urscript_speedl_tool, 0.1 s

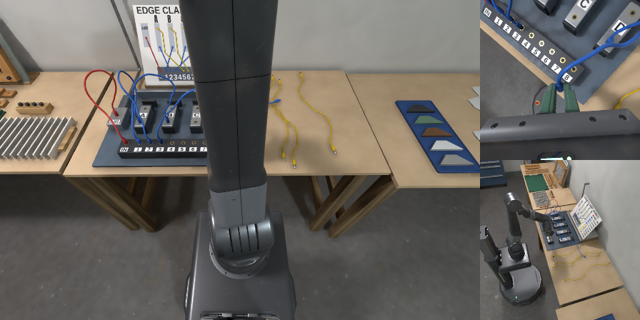R -78 522 489, -35 93 12, 71 18 68, 12. Base. Head 0 55. Camera 1514, 0 82 57, 100 0 0

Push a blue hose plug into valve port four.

speedl(in_tool([0.141, -0.106, 0.116, -0.01, 0.58, -0.49]), a=5)
rq_move(254)
set_base([0.000, 0.000, 0.00])
set_head([0.00, 0.00])
